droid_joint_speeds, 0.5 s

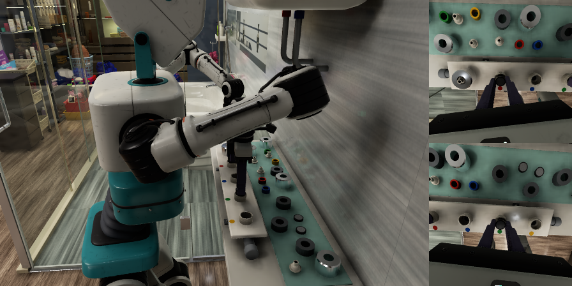R joints 113 13 -111 117 -76 66 -68, 322 -16 86, 0 0 -100, -26 -97 0, 28. L joints 117 49 -121 126 98 -72 71, 360 201 86, 0 0 -100, -1 -100 0, 28. Torso joints 345. Base. Camera 40 -802 614, 22 88 -41, 97 -25 -1

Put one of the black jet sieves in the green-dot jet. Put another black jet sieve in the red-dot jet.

[-0.01, 0.00, -0.01, 0.00, -0.02, -0.01, 0.01, 0.81, -0.02, -0.01, -0.01, -0.01, -0.02, 0.01, 0.00, 0.81, 0.000, 0.000, 0.000, 0.000]
